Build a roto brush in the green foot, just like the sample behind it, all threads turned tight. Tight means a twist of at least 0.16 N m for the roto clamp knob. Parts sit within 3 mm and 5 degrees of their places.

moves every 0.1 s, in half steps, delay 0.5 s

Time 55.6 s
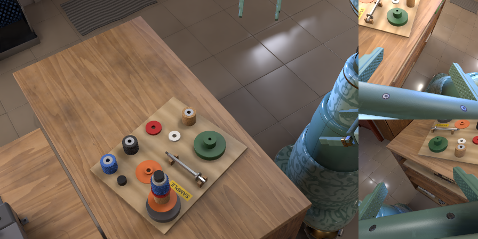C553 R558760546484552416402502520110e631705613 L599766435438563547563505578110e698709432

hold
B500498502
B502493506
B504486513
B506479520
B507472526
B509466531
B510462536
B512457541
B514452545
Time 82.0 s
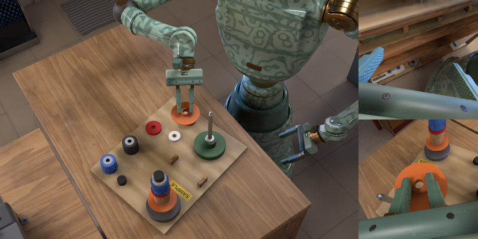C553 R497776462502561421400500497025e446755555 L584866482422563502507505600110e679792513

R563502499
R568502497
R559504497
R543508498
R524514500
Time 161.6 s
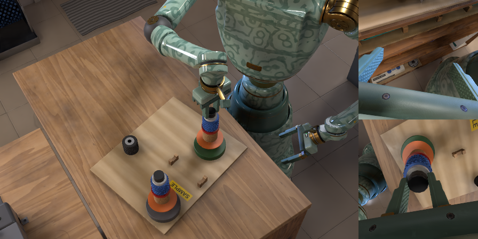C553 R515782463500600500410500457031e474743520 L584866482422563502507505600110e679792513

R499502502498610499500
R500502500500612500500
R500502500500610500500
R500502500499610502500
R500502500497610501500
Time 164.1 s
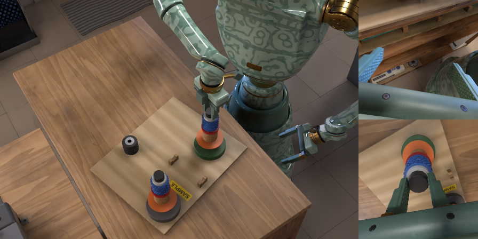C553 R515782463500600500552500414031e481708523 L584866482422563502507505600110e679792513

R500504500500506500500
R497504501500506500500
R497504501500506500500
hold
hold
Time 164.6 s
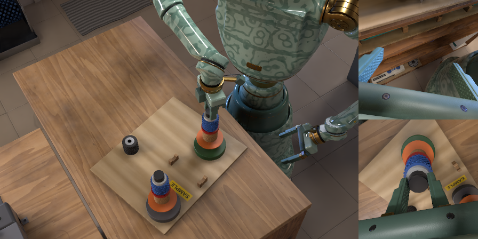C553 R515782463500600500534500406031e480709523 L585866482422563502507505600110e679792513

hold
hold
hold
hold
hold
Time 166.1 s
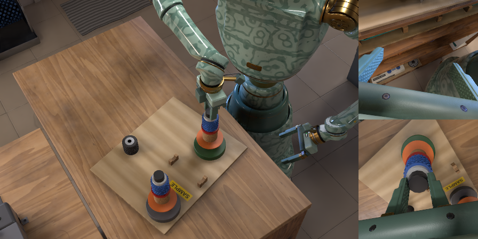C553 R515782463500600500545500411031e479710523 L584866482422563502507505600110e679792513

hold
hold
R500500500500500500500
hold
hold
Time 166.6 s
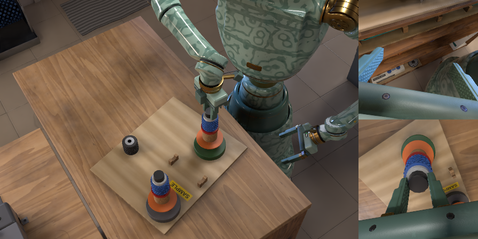C553 R515782463500600500552500415031e479711523 L584866482422563502507505600110e679792513

hold
R500500500500498500529
hold
hold
hold
R501496503
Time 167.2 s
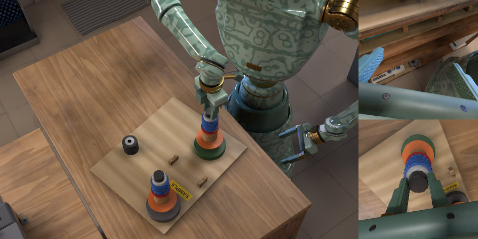C553 R515782463500600500552500415031e479711523 L584866482422563502507505600110e679792513

R501482503500498500500
R501464503
R501452512491498500500
R500450522481500502500
R499460535473500501500
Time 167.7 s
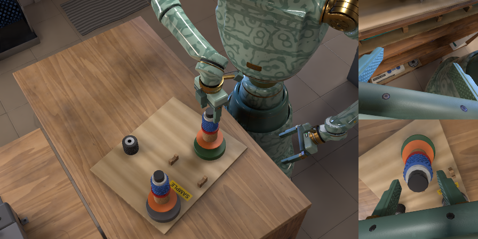C553 R515782463500600500553500415060e479711523 L584866482422563502507505600110e679792513

R500476542469500501500
R499484544464500501500
R500484542465500499500
R503484541470500499500
R502486538471500500500
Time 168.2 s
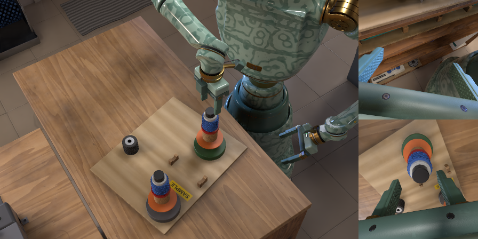C553 R515772466499600490554492416060e474703531 L584866482422563502507505600110e679792513

R502490532478500500500
R502492523484500501500
R501496512491500500500
hold
hold
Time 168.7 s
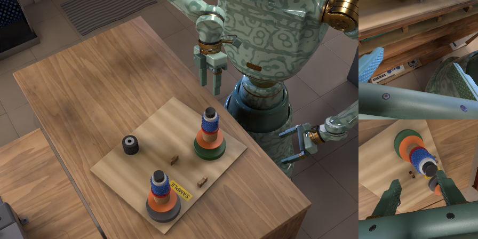C553 R515767477500592460553466423060e463696547 L584866482422563502507505600110e679792513

hold
hold
hold
hold
hold
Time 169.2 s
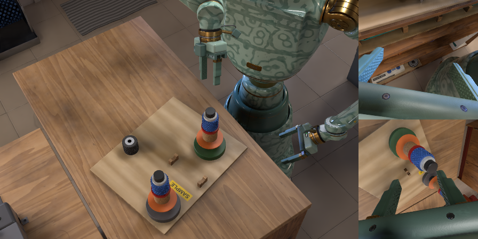C553 R515766482500587450553458427060e462696551 L584866482422563502507505600110e679792513

hold
hold
hold
hold
hold
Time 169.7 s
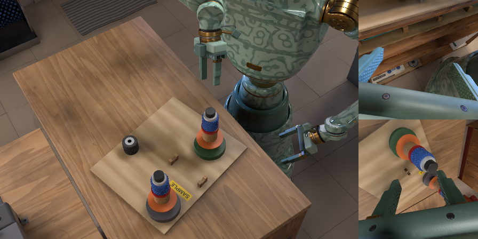C553 R515766482500587450553458427060e462696551 L584866482422563502507505600110e679792513

hold
hold
hold
hold
hold
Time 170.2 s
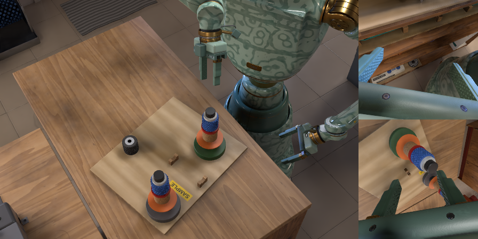C553 R515766482500587450553458426060e462696551 L584866482422563502507505600110e679792513

done
